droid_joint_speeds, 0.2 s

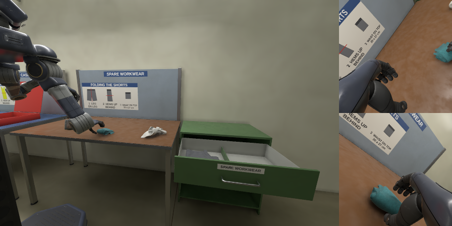R joints 65 28 -135 93 -59 -66 101, 452 -70 856, 60 -2 -80, 80 -1 60, 57, tips 15 11 125, 21 83 125, 4 83 126, -13 84 122, -27 85 110. L joints 62 67 -71 126 57 -89 37, 425 183 1092, 0 0 -100, -96 26 0, 58, tips 15 -10 124, 21 -83 125, 4 -83 125, -13 -83 122, -28 -86 110. Torso joints 659. Base. Camera -301 -1017 1199, 92 35 -18, 36 -93 1

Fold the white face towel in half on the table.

[0.08, 0.06, 0.10, 0.45, 0.67, -0.02, -0.62, 0.41, 0.000, 0.000, 0.000, 0.000, 0.000, 0.000, 0.000, 0.000, 0.000, 0.000, 0.000, 0.000, 0.000, 0.000, 0.000, 0.00, 0.00, 0.00, 0.00, 0.00, 0.00, 0.00, 0.39, 0.000, 0.000, 0.000, 0.000, 0.000, 0.000, 0.000, 0.000, 0.000, 0.000, 0.000, 0.000, 0.000, 0.000, 0.000, 0.000, 0.000, 0.000, 0.00]
